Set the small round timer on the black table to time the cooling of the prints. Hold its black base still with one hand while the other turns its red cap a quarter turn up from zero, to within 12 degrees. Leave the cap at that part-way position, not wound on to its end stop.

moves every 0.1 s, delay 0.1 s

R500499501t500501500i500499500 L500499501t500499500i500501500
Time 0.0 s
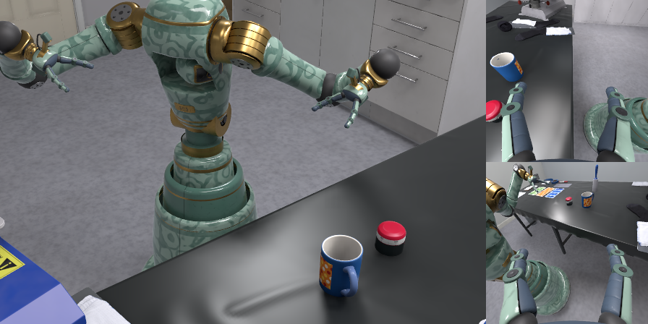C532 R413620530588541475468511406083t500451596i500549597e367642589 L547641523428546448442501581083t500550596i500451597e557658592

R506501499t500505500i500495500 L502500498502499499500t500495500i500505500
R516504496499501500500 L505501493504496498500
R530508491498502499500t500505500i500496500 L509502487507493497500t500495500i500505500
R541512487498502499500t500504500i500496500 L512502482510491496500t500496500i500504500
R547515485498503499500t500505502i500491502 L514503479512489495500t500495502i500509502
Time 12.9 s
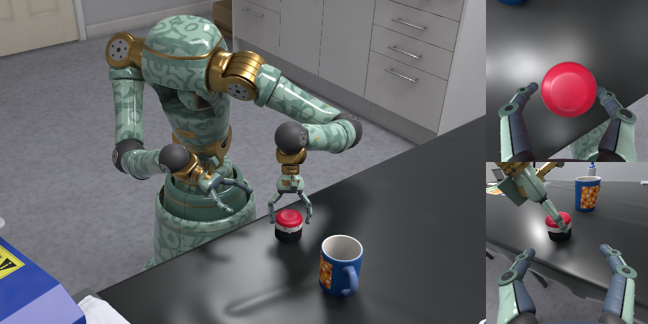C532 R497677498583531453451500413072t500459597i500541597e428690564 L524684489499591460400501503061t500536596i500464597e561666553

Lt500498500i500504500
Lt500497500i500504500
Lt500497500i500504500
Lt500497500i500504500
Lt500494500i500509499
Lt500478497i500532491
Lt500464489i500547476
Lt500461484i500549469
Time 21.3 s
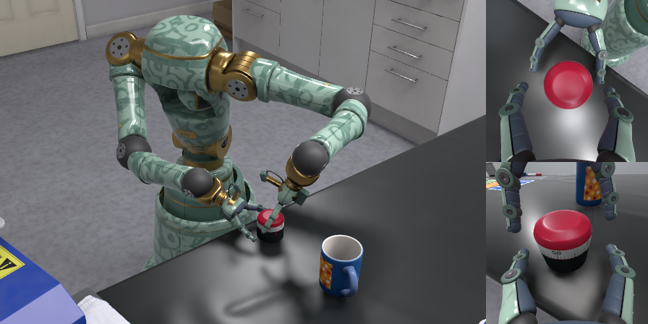C532 R507687491582531452450500413083t500450596i500550596e430684558 L515679487462591516539500592083t500549597i500451597e560642537

R476482515 L506472500
R477481515 L506473500
R478481514 L505474500
R481484512 L503477501
R486487508 L502483501
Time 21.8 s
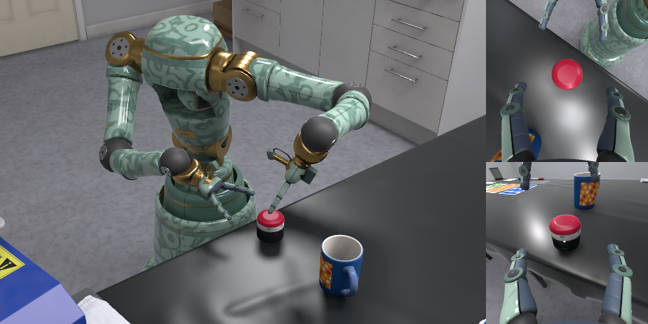C532 R495678498582531452450500413083t500450597i500550597e419687561 L518665487462591516539501592083t500550596i500450597e560638537

R492492506 L501490501
R496496503 L501495501
L500498502
hold
hold
L500499502
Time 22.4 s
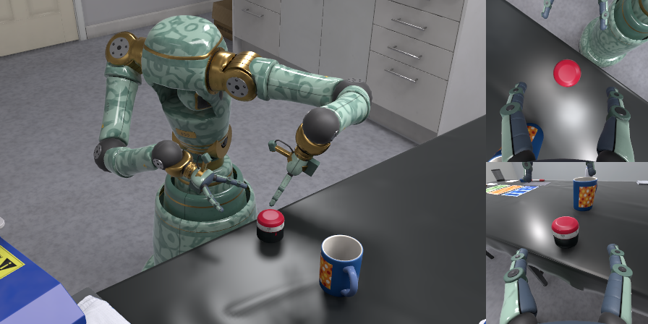C532 R493676499582531453450500413083t500450597i500550597e417687561 L518663486462591516539500592083t500550596i500450597e560636536

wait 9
L501499502
hold
L500499502
hold
hold
hold
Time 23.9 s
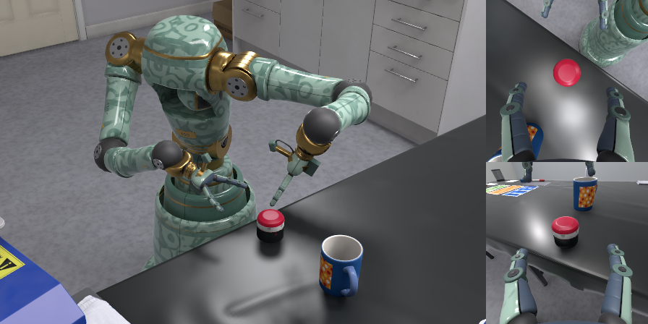C532 R493676499582531453450500413083t500450597i500550597e417687561 L519663486462591516539500592083t500550596i500450597e560637536

hold
hold
hold
hold
hold
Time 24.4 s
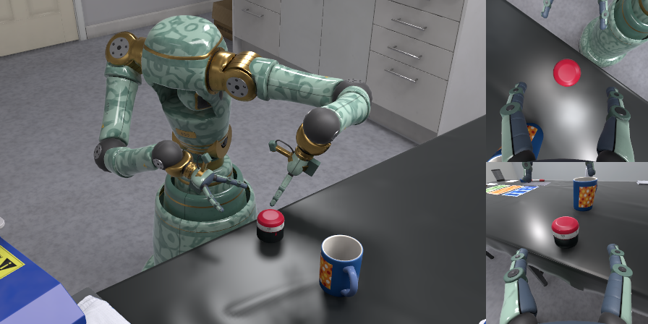C532 R493676499582531453450500413083t500450597i500550597e417687561 L519663486462591516539500592083t500550596i500450597e560637536

done
